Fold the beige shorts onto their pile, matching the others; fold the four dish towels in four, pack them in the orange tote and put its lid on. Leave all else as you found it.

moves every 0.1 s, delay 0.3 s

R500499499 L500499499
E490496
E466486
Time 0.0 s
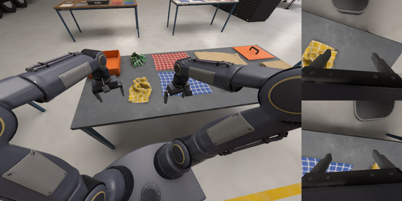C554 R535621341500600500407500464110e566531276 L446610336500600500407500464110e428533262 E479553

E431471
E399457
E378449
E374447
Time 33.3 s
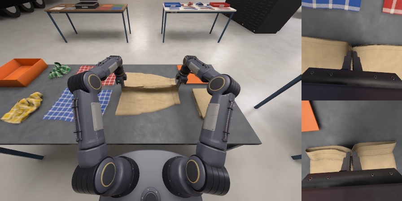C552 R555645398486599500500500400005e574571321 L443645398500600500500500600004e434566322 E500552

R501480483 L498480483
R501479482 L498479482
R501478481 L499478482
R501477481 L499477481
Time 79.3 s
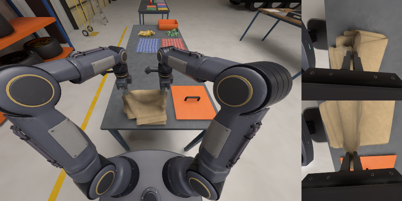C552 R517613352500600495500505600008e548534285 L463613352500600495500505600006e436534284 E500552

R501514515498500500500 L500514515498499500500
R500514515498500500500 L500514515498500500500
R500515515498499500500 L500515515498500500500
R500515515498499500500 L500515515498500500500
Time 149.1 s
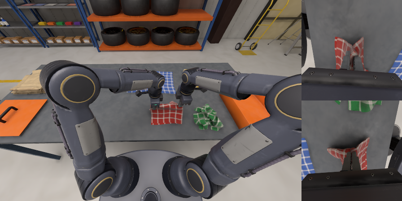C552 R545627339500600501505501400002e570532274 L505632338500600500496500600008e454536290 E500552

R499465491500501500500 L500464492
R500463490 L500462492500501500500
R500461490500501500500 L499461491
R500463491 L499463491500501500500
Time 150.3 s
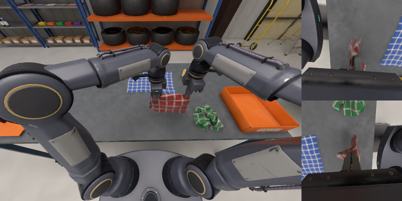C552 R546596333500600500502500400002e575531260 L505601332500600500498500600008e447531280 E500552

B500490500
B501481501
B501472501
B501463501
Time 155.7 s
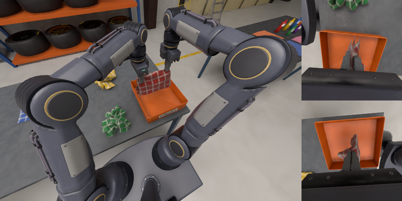C556 R523592366500600499543500410002e554531294 L487597349500600499457500590008e451542279 E475556

R495502517 L495503517
R492507517 L491508518
R490514520 L489514520
R489520522 L489520522
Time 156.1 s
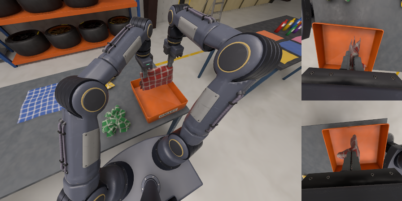C556 R527592375500600500542500409002e551532300 L490597358500600500458500591008e457550288 E475556

R488525523 L488525523
R488527522 L488528522
R489529519 L489529519
R491528516 L491528517
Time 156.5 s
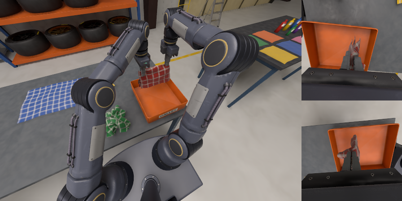C556 R523598383500600500542500409002e546534308 L487603366500600500458500591008e458558295 E475556

R493526512 L493526512
R496523508 L496524507
R498519501 L499519501
R501516496 L500517496
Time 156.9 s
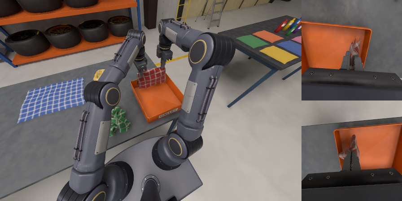C556 R519610392500600500542500409002e541539317 L482615375500600500458500591008e458568301 E475556

R502515493 L501515493
R503514492 L502514492
R503514491501500500500 L503513491501501500500
R504514490502500501500 L504513490502501501500
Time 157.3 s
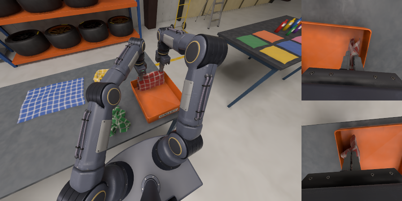C556 R518619394500600500542500409002e540541320 L482624377500600500458500591008e457570302 E475556

R505514488503500501500 L504513488503500501500
R505514486503500501500 L505513488503500501500
R505514485503500501500 L505513487503500501500
R506514485503500501500 L505512487503500501500
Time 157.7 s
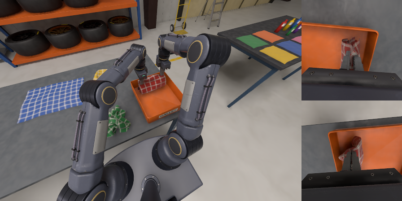C556 R520625391499600501542501409002e542540319 L483630374499600501458499591008e456565300 E475556

R507514484503500501500 L505512486503500501500
R507513484502500501500 L505511486503500501500
R506512485502500501500 L505511487503500501500
R505512486503500502500 L505509488503500501500
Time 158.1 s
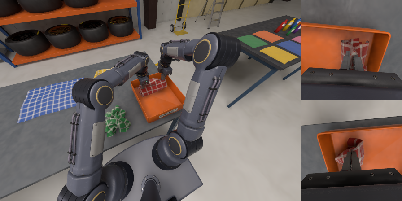C556 R522632385498600506542506409002e545538315 L485636369498600505458494591008e455560296 E475556

R505512487 L504509489502500502500
R505512487502500501500 L504509489502500501500
R505512488502500501500 L504509490502500501500
R505511488503500501500 L503509491503500501500
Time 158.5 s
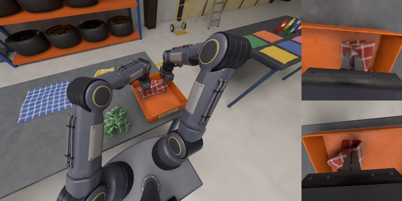C556 R525638380496600509542510410002e548536312 L487641364496599509458490590009e456556293 E475556

R505511489503500501500 L503509491
R504511489 L503508490502500501500
R504511489502500501500 L503507491502500501500
R504510489503500501500 L503507492503500501500
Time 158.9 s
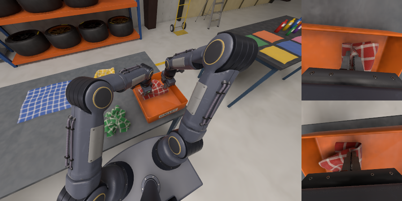C556 R527643375494599512542513410002e550536310 L489645361494599512458486590009e458554291 E475556

R504510489503500501500 L503507492503500501500
R504510490502500501500 L503506492502500501500
R504510490502500501500 L503506492502500501500
R503508491502500501500 L502506493502500501500
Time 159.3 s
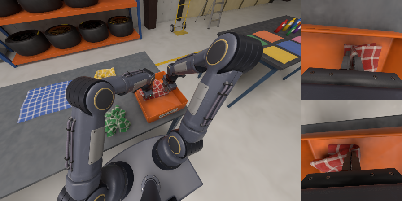C556 R529648371493599515541517411002e551535308 L490649358493599515459483589009e459553289 E475556

R502504494 L501503495
R501502497501500500500 L500501497
hold
hold
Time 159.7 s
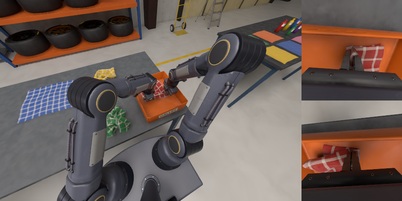C556 R530652368491598518541520411002e552535308 L492651355492598518459480589009e462552288 E475556

R502501494 L501499496
R504502491499500499500 L502499493
R505501489 L503499491501500500500
R505501490 L503499491
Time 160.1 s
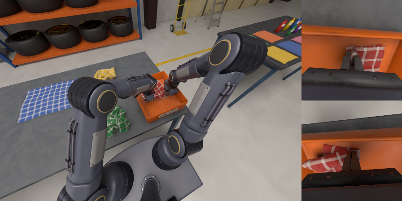C556 R531652367491598519541521411002e552535307 L492652355491598519459479589009e462551288 E475556

hold
L500499497
hold
hold
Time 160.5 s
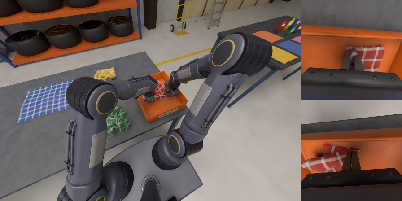C556 R532652364491598519541521411002e553534305 L493652352491598519459479589009e463550286 E475556

R501501498500500500518 L499499499500500500518
hold
hold
hold
hold
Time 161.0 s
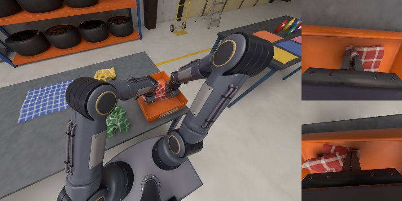C556 R532652364491598519541521411002e553534305 L493652351492598519459479589009e463550286 E475556

R499500499
hold
hold
hold
hold
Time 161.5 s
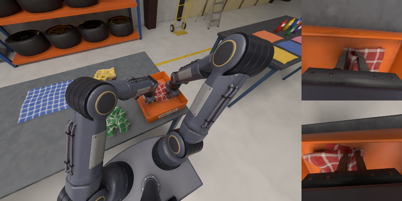C556 R533652364491598519541521411020e553534305 L493652351491598519459479589027e463550286 E475556

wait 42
R500499496498500499500 L502499496498500500500
R501498494496500498500 L503497492497500499500
R502496493496500498500 L504496490496500498500
R502495493496500498500 L503494490496499498500
R502493493496500498500 L504492491495500498500
R502491493495500498500 L504491490495500498500
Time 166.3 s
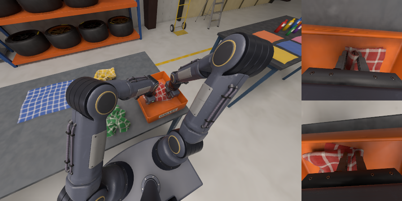C556 R533652362493598516541518411020e553534305 L494651350492598517459481589027e462550286 E475556

R502488493495500497500 L504489488495500497500
R502484492494500497500 L505486486494500497500
R502480493494500497500 L505482487493500497500
R502476494494500497500 L504479490494500497500
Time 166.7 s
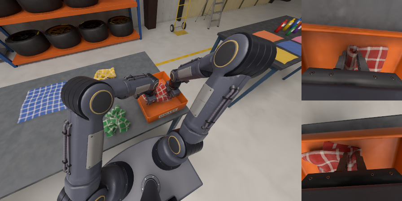C556 R534650360495599510542511410020e553534304 L496649347495599510458488590027e460549286 E475556

R501473497496500498500 L502475494496500498500
R500471499 L500471497
R499470500 L500468499
R498469501 L500468499
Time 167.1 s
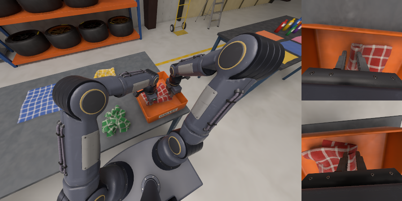C556 R535642358500600501542501409020e554533300 L498642342499600502458498591027e457547285 E475556

R498472502 L499472499
R499476501500501500524 L499478498500499500517
R500480500500504500500 L497484498500496500500
R501483499500508500500 L495490497500492500500
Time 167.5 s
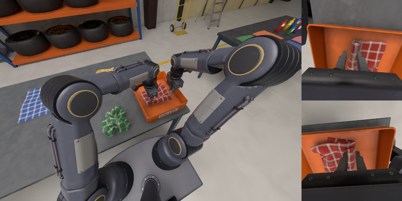C556 R535630358500600500542500409020e557531294 L498629342500600500458500591027e455544281 E475556

R503486499500510500500 L489493496500490500500
R505487499500510500500 L485494494500489500500
R507487500500511500500 L479495492500489500500
R508488500500511500500 L475495491500490500500
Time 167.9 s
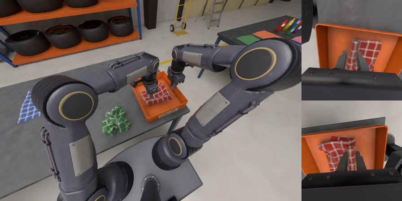C556 R535621359500600500537500407022e558531291 L497622341500600500453500588033e454542279 E475556

R510489500500511500500 L470495490500490500500e487489484
R512490499500510500500 L466495488500489500500
R514491500500510500500 L463496487500489500500
R514492500500510499500 L459497486500490500500
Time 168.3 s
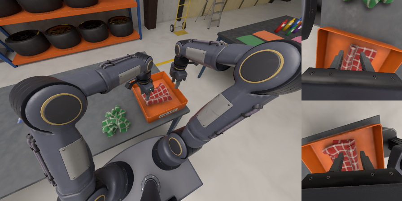C556 R538616359500600500522500403044e559531289 L489620339500600500440500580044e450539275 E475556

R515493500500510499500 L456498485500490501500
R517494499500510500500 L452498484500490501500
R518496499500510500500 L451498483500490500500
R517497499500510500500 L452498484500490500500
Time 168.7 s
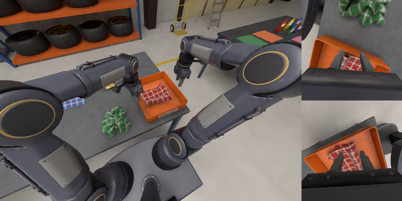C556 R543613359500600499508499400044e560531287 L474619334500600500429500570044e442534267 E475556

R511498499 L468499489
hold
L499500498500500500500
hold
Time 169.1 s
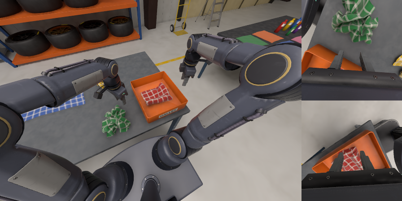C556 R551611360500600499493499400044e561531285 L454618328500600500419500559044e433531258 E475556

L500499499
R497499499500502500540 L500499499
R486500499500507500540
R473500500501513500540
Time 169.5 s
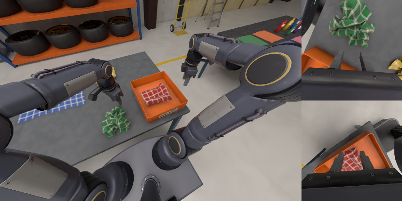C556 R552611360500600499491499400044e561531285 L451618327500600500418500557044e431531257 E475556

R466502500501515499540
R466503500500516500540
R468504500500516500534
R471505501500516500500
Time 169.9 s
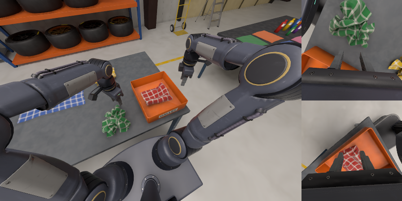C556 R547611360500600500482500402051e561531286 L451618327500600500418500557044e431531257 E475556

R472506501500516500500
R472508501500517500500
R474509501501516500500
R477509501501516500500
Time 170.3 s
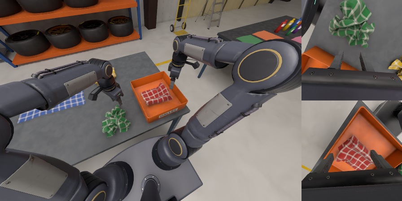C556 R534613361501600500460500408099e558531290 L451618327500600500418500557044e431531257 E475556

R478510501500516501500
R480511502500516501500e486500511
R482511503500516500500
R484511502500516500500
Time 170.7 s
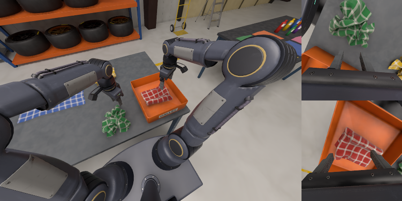C556 R523617362501600500440501420099e555531295 L451618327500600500418500557044e432531257 E475556

R487512503500516500500
R488513503501516500500
R490512504501516500500
R492513504500515500500
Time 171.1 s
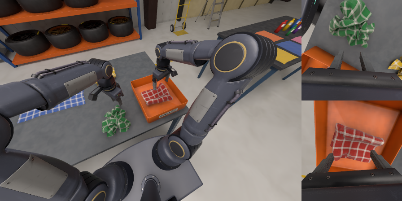C556 R515622363500600499423500436099e549531300 L452618327500600500418500557044e432531257 E475556

R494514505500509500500
R495516504
R496519504
R497522504
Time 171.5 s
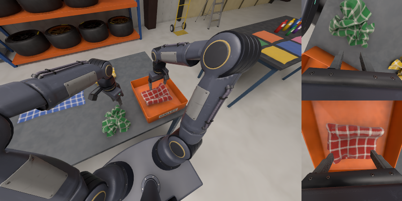C556 R511628365501600500410500456099e544532305 L451618327500600500418500557044e432531257 E475556

R497524504
R497522503
R498514501
hold
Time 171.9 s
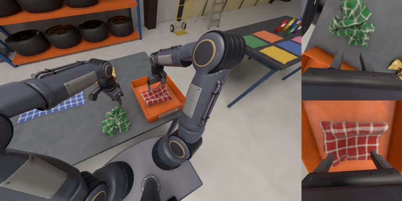C556 R509636367501600500409500458099e541534310 L452618327500600500418500557044e432531257 E475556

hold
hold
R501510499
R501520498
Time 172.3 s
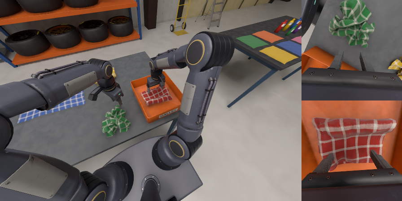C556 R508642368501600500409500458099e538536313 L452618327500600500418500557044e432531256 E475556

R502522497500501500500
R502515496
R503508493
R503503491
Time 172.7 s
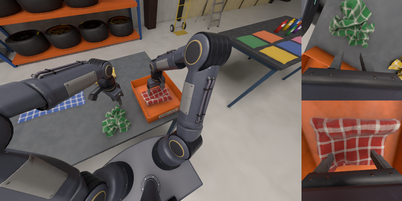C556 R509646368501600500409500458099e537537315 L452618327500600500418500557044e432531257 E475556

R505500489
R506500486
R507500484
R507499483
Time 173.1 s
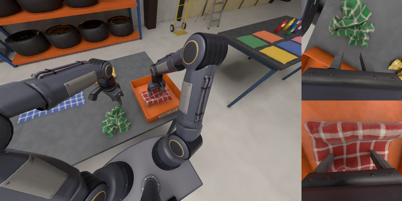C556 R510651366501600500409500459099e537538316 L452618327500600500418500557044e432531256 E475556

R508499483
R507499483
R507500483
R508499482
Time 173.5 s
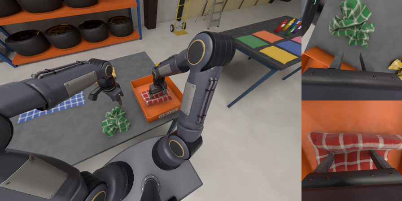C556 R513651360501600500409500459099e539536313 L452618327500600500418500557044e432531257 E475556

R508499482
R508499482
R508499482
R507498483
